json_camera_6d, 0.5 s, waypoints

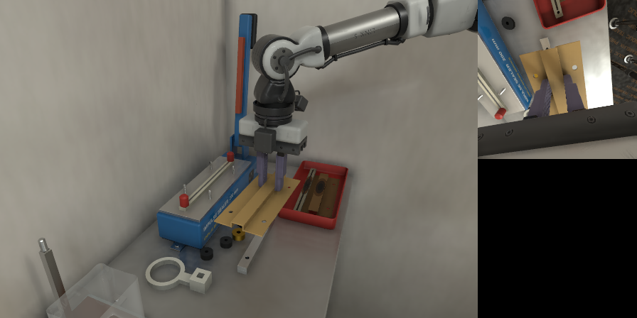R 60 42 592, 1 90 43, 89 19 -42, 22. Base. Camera 428, 0 -90 -43
{"arm": {"position": [0.060, 0.042, 0.592], "rotation": [0.455, -0.386, 0.802, 0.890, 0.186, -0.416], "gripper": 0.022}, "base": [0.000, 0.000, 0.000]}

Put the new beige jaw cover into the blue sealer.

{"arm": {"position": [-0.044, -0.021, 0.721], "rotation": [0.396, -0.400, 0.827, 0.918, 0.170, -0.358], "gripper": 0.014}, "base": [0.000, 0.000, 0.000]}
